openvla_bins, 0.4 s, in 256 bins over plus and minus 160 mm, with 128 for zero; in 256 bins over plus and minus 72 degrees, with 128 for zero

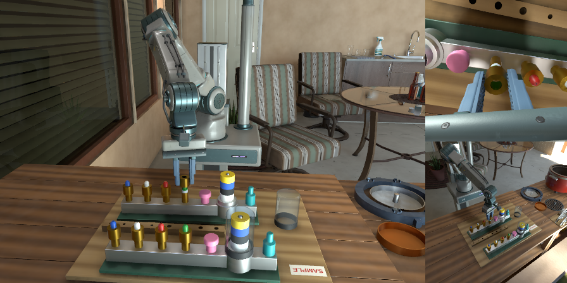R -76 102 843, -1 94 34, -98 6 -19, 27. Base. Camera 1308, 0 -94 -34

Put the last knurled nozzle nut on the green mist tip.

129 143 134 128 128 128 54 128 128 128
